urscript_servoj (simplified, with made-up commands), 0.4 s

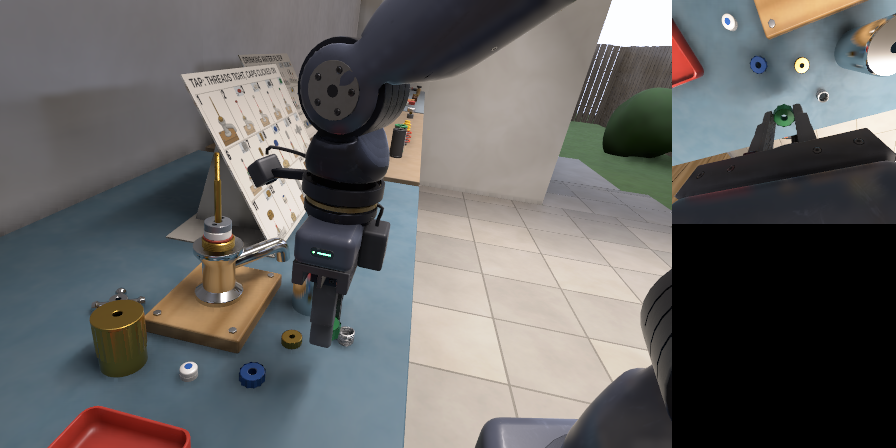R joints 31 15 116 0 49 -14, 316 -152 937, 0 0 -100, -29 -96 0, 28. Torso joints 488. Camera 353 172 1194, -10 -90 -42, -99 6 11
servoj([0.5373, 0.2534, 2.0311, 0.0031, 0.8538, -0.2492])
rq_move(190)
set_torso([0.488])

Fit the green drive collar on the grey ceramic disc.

servoj([0.5511, 0.1347, 1.8234, -0.0001, 1.1885, -0.1479])
rq_move(255)
